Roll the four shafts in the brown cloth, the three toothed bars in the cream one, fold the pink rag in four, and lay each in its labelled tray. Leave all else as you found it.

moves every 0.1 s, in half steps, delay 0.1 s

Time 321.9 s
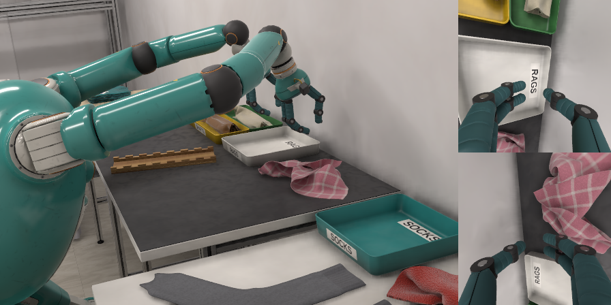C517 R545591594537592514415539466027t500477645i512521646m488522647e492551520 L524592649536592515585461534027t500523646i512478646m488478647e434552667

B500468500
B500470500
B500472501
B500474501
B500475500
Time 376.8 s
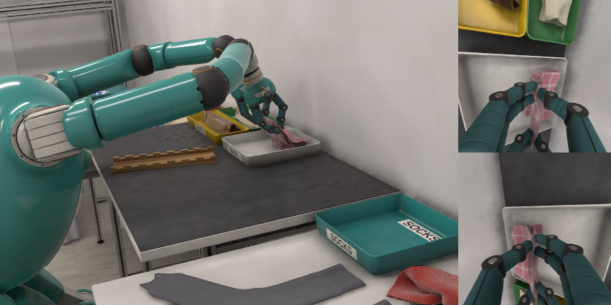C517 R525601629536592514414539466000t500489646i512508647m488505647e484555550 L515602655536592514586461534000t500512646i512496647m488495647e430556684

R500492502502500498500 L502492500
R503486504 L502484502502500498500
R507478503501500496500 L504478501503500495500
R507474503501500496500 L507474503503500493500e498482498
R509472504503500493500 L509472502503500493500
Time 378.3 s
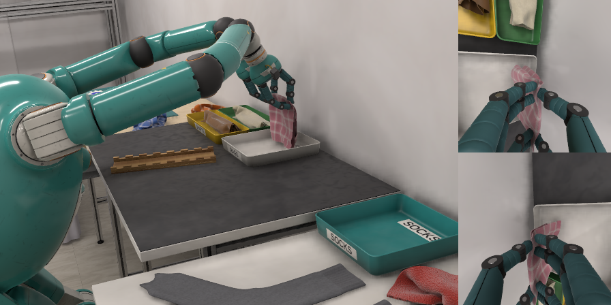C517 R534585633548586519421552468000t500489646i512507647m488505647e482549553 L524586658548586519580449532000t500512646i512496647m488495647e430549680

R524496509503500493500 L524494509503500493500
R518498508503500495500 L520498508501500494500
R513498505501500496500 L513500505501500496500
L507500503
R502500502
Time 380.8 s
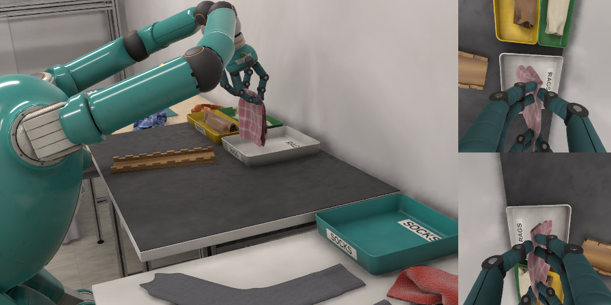C517 R511578624529595512412532465000t500489646i512507647m488505647e482545547 L501579649530595512588467535000t500512646i512496647m488495647e426545685

R453500481498500509500 L453500481496500511500
R453502481496500509500 L453500481498500509500
R456502483496500509500 L454502483498500509500
R456502483498500509500e499496486 L456504485498500509500
R458510484497500507500e499498486 L460512484497500507500e489496508
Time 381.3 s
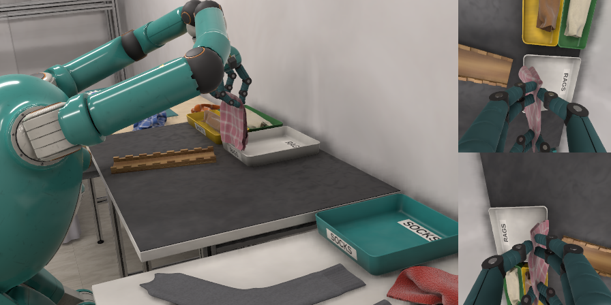C517 R498578619522597509410524464000t500490646i512507647m488505647e483545544 L489579644523597509590476536000t500512646i512496647m488495647e424545688

R462518485497500507500e501504487 L462520485497500507500e490498510
R476518491 L476518491
R491522496 L491522496
R500514500 L500514498
R500506500 L500506500
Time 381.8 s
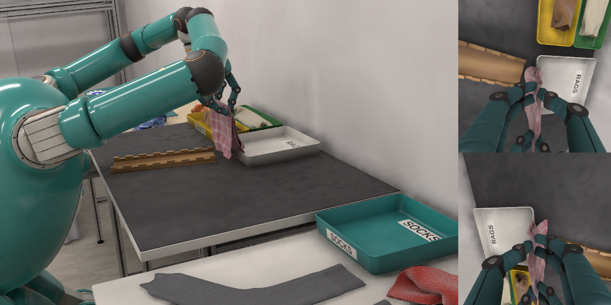C517 R492583616519598508409520464000t500490646i512507647m488505647e483546540 L482584642519598508591479536000t500512646i512496647m488495647e422546690

hold
hold
hold
hold
hold
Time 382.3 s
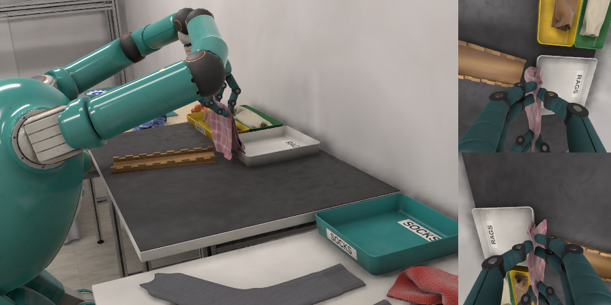C517 R492583616519598508409520464000t500490646i512507647m488505647e484546540 L482584642519598507591479536000t500512646i512496647m488495647e422546690

hold
hold
hold
hold
hold
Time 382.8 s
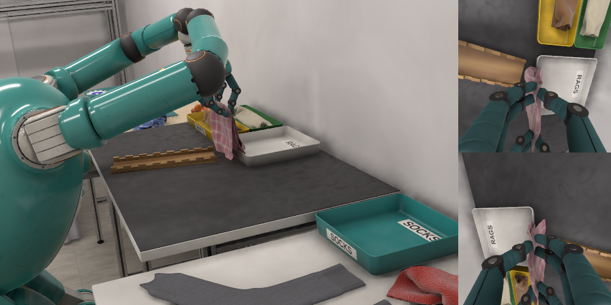C517 R492583616519598508409520464000t500490646i512507647m488505647e484546540 L482584642519598507591479536000t500512646i512496647m488495647e422546690

hold
hold
hold
hold
R498492500 L498492500
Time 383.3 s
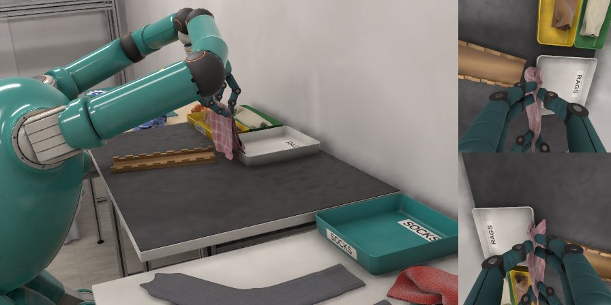C517 R492583616519598508409520464000t500490646i512507647m488505647e484546540 L482584642519598507591479536000t500512646i512496647m488495647e422546690

R496486499 L496486499
R491480496498500500500 L491480498500498502500
R489480494498500502500 L487480497
R482484494498500502500e493478495 L482484494498500502500
R480490492498502502500e492472489 L478490492498500502500e489484504
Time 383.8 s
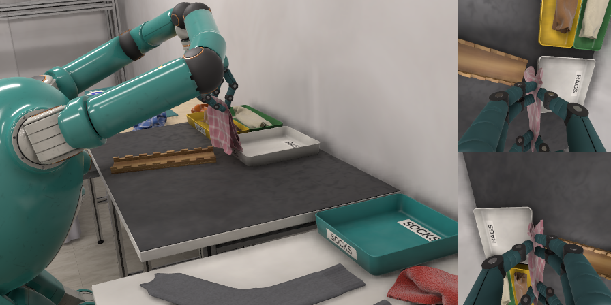C517 R490579615518598507409519464000t500490646i512507647m488505647e483544541 L480580641518598508591480536000t500512646i512496647m488495647e422544690

R482498494498502502500e494482491 L480498494498500502500e490480502
R491508496 L489506496e492486502
R498518498 L498518498e496498503
R504522501 L504522501
R513520505 L513520505
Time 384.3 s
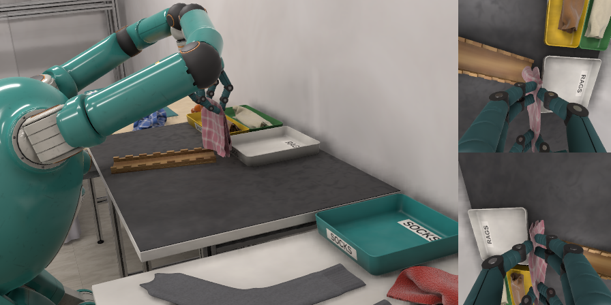C517 R487581614517598506408518464000t500490646i512507647m488505647e482541539 L477581640517598507591482536000t500512646i512496647m488495647e419541691

R520516508 L520516508
R524514509 L524514509
R522512508 L522514510
R522512508 L522512510
R522510508502500498500 L522510510502500498500
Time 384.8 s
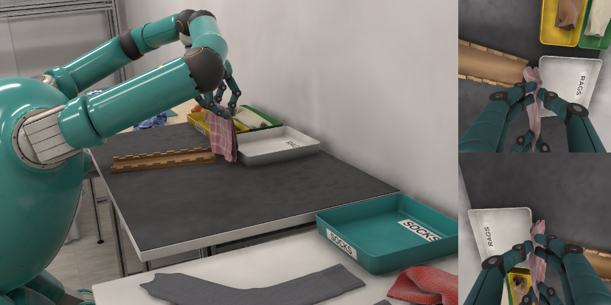C517 R492585616516598506408518464000t500490646i512507647m488505647e483544540 L482586642517598507591482536000t500512646i512496647m488495647e421544690

R518508506 L516506507
R511504504 L511504504
R505502503500500498500
hold
hold
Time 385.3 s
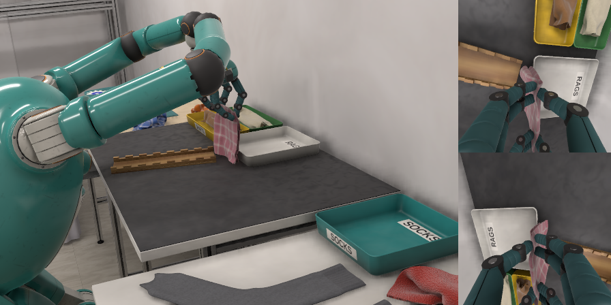C517 R495586617518598507409519464000t500490646i512507647m488505647e483546542 L485587643517598507591481536000t500512646i512496647m488495647e422546689

hold
hold
hold
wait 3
R506504501 L507504503
R513508503500498500500 L513508505
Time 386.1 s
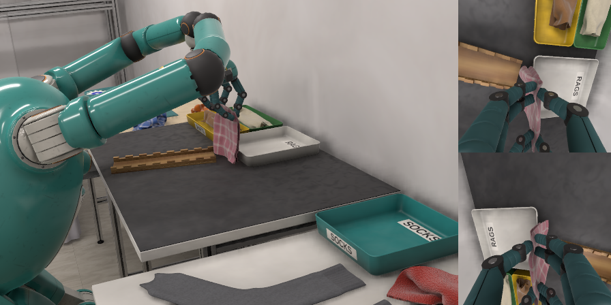C517 R495586617518598507409519464000t500490646i512507647m488505647e483546542 L485587643518598507591481536000t500512646i512496647m488495647e422546689

R520510508 L520510506
R524512509 L524512509500500498500
R526512509 L527512511
R526512509 L527512511
R527512511 L526512509
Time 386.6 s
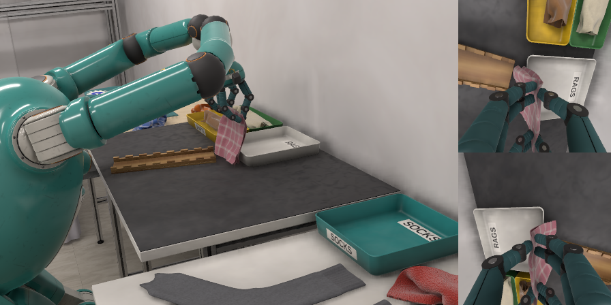C517 R501589619518598507409519464000t500490646i512507647m488505647e484547543 L491590645518598507591480536000t500512646i512496647m488495647e424548688

R527514511 L526512509
R527514511 L527512511
R524514509 L524514509
R522516510 L524516509
R522516510 L524516509e508504490
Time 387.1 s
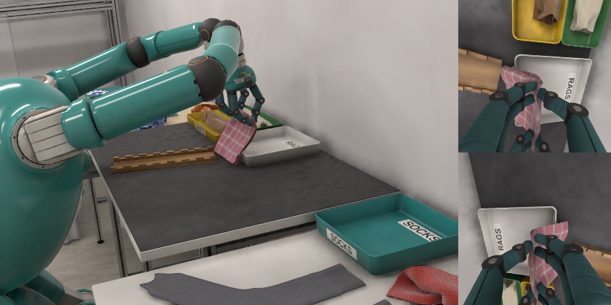C517 R508592622518598507409519464000t500490646i512507647m488505647e484550547 L498593648518598507591480536000t500512646i512496647m488495647e427550686

R524518509e498504511 L522516510e508502490
R522518510 L522516508
R520518510 L522518508
R522522508500500502500 L522520510500500500500
R522522508 L522520508
